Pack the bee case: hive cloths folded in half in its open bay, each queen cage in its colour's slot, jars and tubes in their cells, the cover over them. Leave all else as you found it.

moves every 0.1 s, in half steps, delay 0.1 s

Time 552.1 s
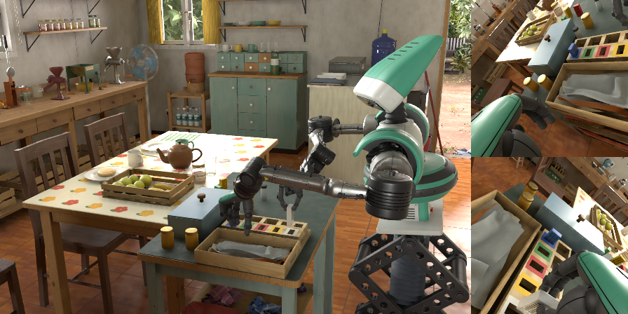C517 R544666637500600500409500541011t515532624i524559625m507559625r490543556l478542550e580617711 L500649567500600501549501413057t515489624i524417625m506417625r490460566l478461559e584604508

R504510489
hold
hold
hold
R501504502
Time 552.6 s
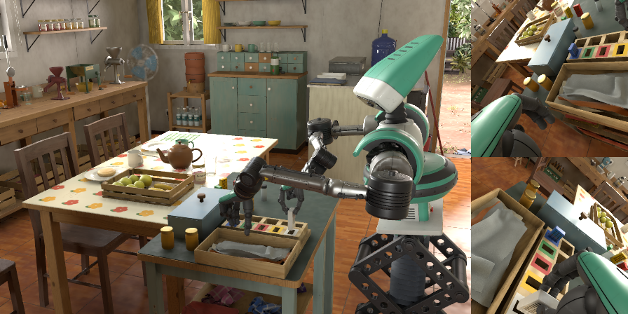C517 R544667635500600500409500542011t515532624i524559625m507559625r490543556l478542550e580618710 L500648567500600501549501413057t515489624i524417625m506417625r490460566l478461559e584604508

R501508502
R499510503501498502500
R499510503
R499512503
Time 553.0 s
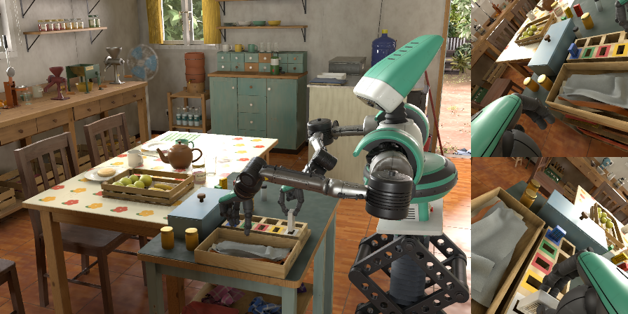C517 R544669636500600501409499541011t515532624i524559625m507559625r490543556l478542550e580618710 L500649567500600501549501413057t515489624i524417625m506417625r490460566l478461559e584604508

R501512502
R501512502501498502500
R500512500e499496498
R500510500
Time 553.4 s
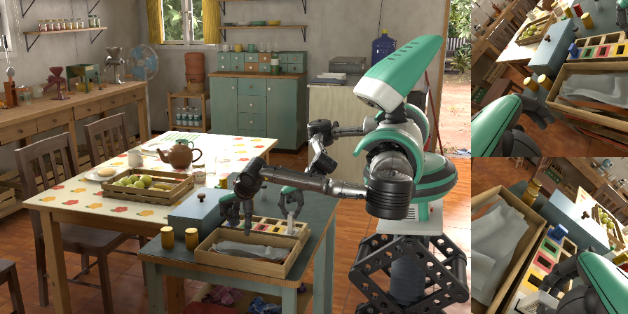C517 R544672636499600501408499540011t515532624i524559625m507559625r490543556l478542550e580619710 L500648567500600501549501413057t515489624i524417625m506417625r490460566l478461559e584604508

R500508500
R500510500
R500508500
hold
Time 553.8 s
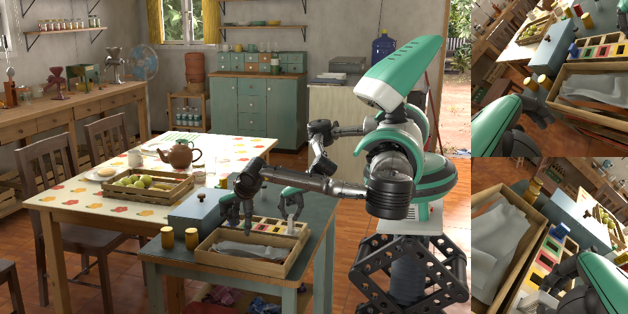C517 R544674636499600501408499540011t515532624i524559625m507559625r490543556l478542550e580619710 L500649567500600501549501413057t515489624i524417625m506417625r490460566l478461559e584604508

hold
Ri498493497
hold
R500502500
R500508500
